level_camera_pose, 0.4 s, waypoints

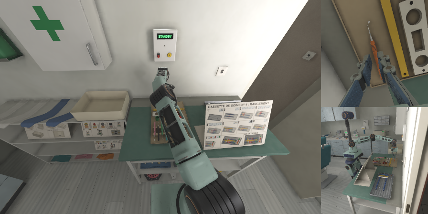R 19 621 727, 1 100 5, -3 5 -100, 16. Base. Camera 682, 0 69 73, 100 0 0
R505655432501600505497505400016 B500500500

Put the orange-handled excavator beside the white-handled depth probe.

B501508500
